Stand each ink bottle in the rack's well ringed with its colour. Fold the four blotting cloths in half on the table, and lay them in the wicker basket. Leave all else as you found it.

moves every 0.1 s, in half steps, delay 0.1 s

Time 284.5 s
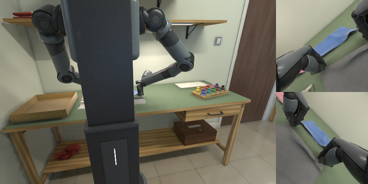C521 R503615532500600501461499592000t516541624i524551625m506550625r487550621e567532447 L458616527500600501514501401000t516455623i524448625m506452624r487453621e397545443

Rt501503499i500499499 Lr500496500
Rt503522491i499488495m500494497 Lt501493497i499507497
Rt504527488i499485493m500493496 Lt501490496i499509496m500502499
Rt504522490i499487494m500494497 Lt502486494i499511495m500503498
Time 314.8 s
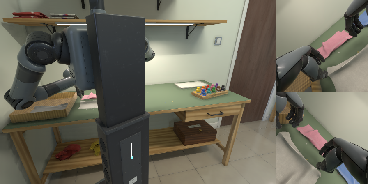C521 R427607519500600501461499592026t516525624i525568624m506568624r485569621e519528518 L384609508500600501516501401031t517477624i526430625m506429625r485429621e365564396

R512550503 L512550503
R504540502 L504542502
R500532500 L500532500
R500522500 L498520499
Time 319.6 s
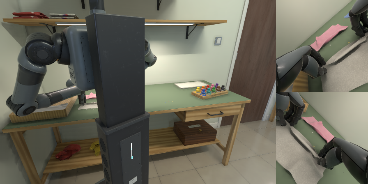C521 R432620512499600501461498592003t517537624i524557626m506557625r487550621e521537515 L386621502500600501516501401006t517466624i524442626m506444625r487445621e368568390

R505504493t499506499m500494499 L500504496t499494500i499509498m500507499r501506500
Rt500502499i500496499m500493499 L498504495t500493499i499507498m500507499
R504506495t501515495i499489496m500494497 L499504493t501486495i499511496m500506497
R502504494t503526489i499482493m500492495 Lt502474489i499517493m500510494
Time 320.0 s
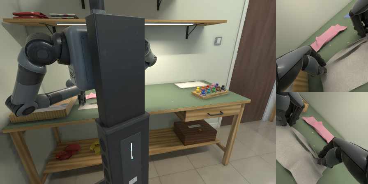C521 R432619511499600502461498592002t517536625i524555626m506554626r487547621e521537515 L387621502500600502516502401002t517465625i524446626m506447627r487452621e368568389

Rt505536483i498478490m500489493 L499504497t504465484i498523490m500513493
R503506497m500489494
Rt504533484 L500502500m500512494
R503504499
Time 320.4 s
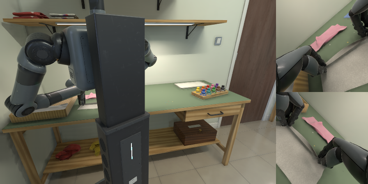C521 R432619511499600502461498592000t517539624i524553626m506555625r487547621e521537515 L387621501500600501516501401000t517464624i524450625m506448626r487452621e368568389

Lt504465484m500512494
L497502501
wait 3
R503502499499500497500 L498498499
R501498498 L500494500
R500490500 L500488500
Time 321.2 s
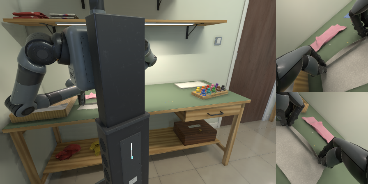C521 R432619511500600501461499592000t517539624i524553626m506555625r487547621e521537515 L386620501500600501516501401000t516463624i524450625m506448626r487452621e368568389

R500480500 L502482501
R497472501498500499500 L501472503
R497466501 L504464502
R497458501 L502456501m500513493
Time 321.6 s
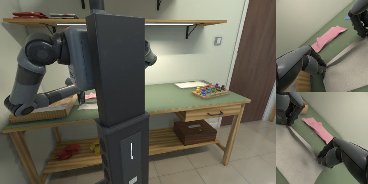C521 R432614511500600501461500592000t517539624i524553626m506556626r487547621e522534515 L387616501500600501516501401000t514461624i524451624m506448626r487452621e367567389

R498450499 L500450500
R498446499e504468510 L498446499497500501500
R496444500498500499500 L498444499
R495446502 L496442500
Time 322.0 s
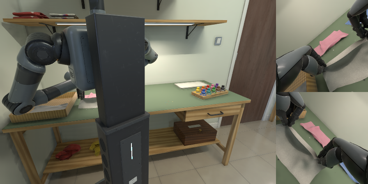C521 R431604511500600500461500592000t517539624i524553626m506556626r487547621e523528517 L387605501499600500516501401000t514461624i524451624m506448626r487452621e364564391

R493444501498498499500 L494444500t507468485
R490444502 L494444500
R490444502 L491444501
R490446502 L491446501500498500500
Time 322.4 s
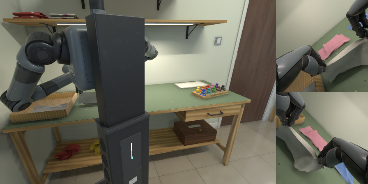C521 R430591511500600499460501592000t517539624i524553626m506556626r487547621e524523518 L386593501500600500516500401000t514461624i524451624m506448626r487452621e362562393

R488446502e492472509 L491446501
R488446502 L492448499
R488450502500498500500e499494502 L492448499
R489456500e505540489 L492454499
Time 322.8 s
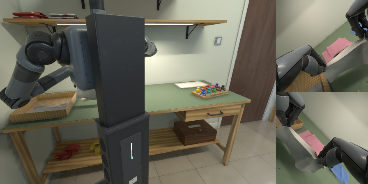C521 R427580511500600499460501592000t517539624i524553626m506556626r487547621e523519520 L383581501500600501517501402000t514461624i524451624m506448626r487452621e359559395

R494462500e503564482 L494462500
R496470500e501560483 L496470500
R495478502e497544488 L496476500
R497486501e495526491 L496484498
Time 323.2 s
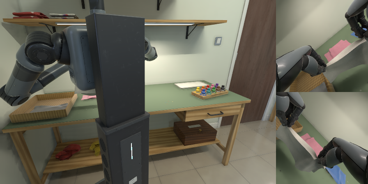C521 R426572511500600499459501591000t517539624i524553626m506556626r487547621e523531516 L382573501500600500517500402000t514461624i524451624m506448626r487452621e357557397

R498490499e498514495 L498490499500498500500
hold
hold
hold
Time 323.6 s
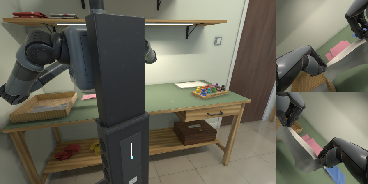C521 R426570511500600499459501591000t517539624i524553626m506556626r487547621e523533516 L382571501500600500518500402000t514461624i524451624m506448626r487452621e357557398

hold
hold
hold
hold
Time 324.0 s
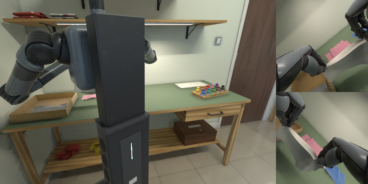C521 R426570511500600499459501591000t517539624i524553626m506556626r487547621e523532516 L382572501500600500518500402000t514461624i524451624m506448626r487452621e357557398

hold
hold
hold
R496498500 L496500500
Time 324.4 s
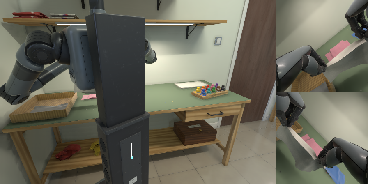C521 R426570511500600499459501591000t517539624i524553626m506556626r487547621e523532516 L382572501500600500518500402000t514461624i524451624m506448626r487452621e357557398

R491498501502498501500 L488500502498500499500
R482500501 L480502502
R473500502 L471500501
R462500501 L460500503
